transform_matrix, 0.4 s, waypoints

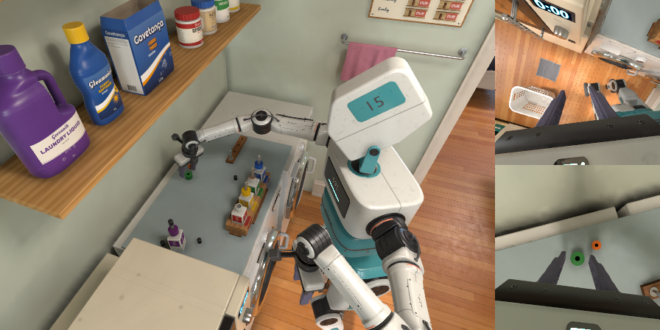R 676 -423 56, 19 -25 -95, -79 -62 0, 58. L 326 278 239, 0 0 -100, 0 -100 0, 60. Base. Camera 517 631 1121, -9 -70 -71, -99 14 -1
right matrix: 0.585 -0.788 0.192 0.676 -0.748 -0.616 -0.247 -0.423 0.313 0.001 -0.950 0.056; gripper: 0.058
left matrix: 1.000 0.002 0.002 0.326 0.002 -1.000 0.000 0.278 0.002 0.000 -1.000 0.239; gripper: 0.060
base: 0.000 0.000 0.000

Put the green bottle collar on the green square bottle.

right matrix: 0.585 -0.788 0.192 0.676 -0.748 -0.616 -0.248 -0.423 0.313 0.001 -0.950 0.031
